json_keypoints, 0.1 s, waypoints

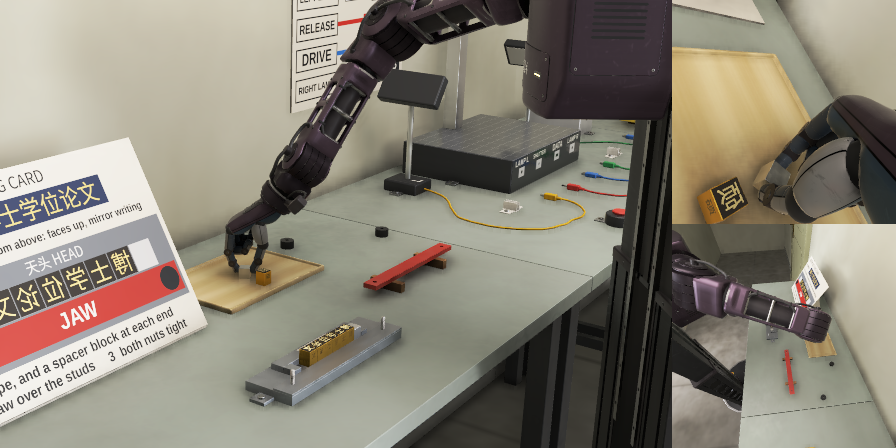R 489 -327 824, 0 0 -100, 99 -13 0, 5, tips 13 27 104, 13 54 105, 5 36 61, -8 34 55, -18 33 49. Base. Camera 489 1350 1448, -8 -95 -31, -100 8 3
{"arm": {"points": [489.0, -326.6, 944.3, 476.4, -325.5, 824.4, 501.2, -328.8, 824.3], "thumb": [13.0, 27.4, 104.3], "index": [12.8, 53.8, 104.9], "middle": [5.1, 36.2, 61.2], "ring": [-7.9, 33.8, 54.6], "little": [-17.8, 32.6, 49.2]}, "base": [0.0, 0.0, 0.000]}

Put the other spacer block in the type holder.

{"arm": {"points": [487.5, -326.8, 970.2, 477.9, -325.2, 850.2, 497.7, -327.7, 850.3], "thumb": [14.0, 38.7, 100.5], "index": [15.0, 43.3, 102.0], "middle": [5.2, 36.3, 56.2], "ring": [-7.8, 33.7, 50.1], "little": [-17.2, 32.6, 45.3]}, "base": [0.1, 0.0, 0.000]}
